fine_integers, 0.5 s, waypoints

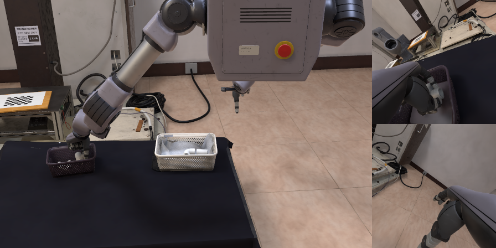R 691 20 428, 28 0 -96, 96 0 28, 96, tips 15 -12 123, 26 105 124, 5 106 125, -16 106 122, -40 102 103. L 309 644 356, 0 -1 -100, -79 -61 0, 10, tips 15 -29 124, 22 -62 125, 5 -45 63, -12 -43 56, -28 -40 51. Base. Camera -1149 119 1210, 90 7 -44, 7 -100 -2
69125,2015,42789,20734,20726,2935,9600,1500,-1205,12306,2592,10542,12444,500,10633,12532,-1610,10618,12174,-3972,10202,10319,30900,64428,35559,28170,-13767,72,1033,1490,-2858,12421,2183,-6247,12537,500,-4535,6252,-1174,-4253,5599,-2773,-4013,5114,0,0,0

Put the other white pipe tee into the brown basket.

69129,2149,42798,20740,20735,2943,9600,1499,-1201,12307,2592,10539,12445,500,10631,12533,-1610,10615,12175,-3972,10200,10320,30972,64305,32692,28218,-13806,29,0,1784,-4273,12013,2082,-4845,12037,500,-4453,6309,-1163,-4257,5592,-2734,-3941,5075,-7,-10,2
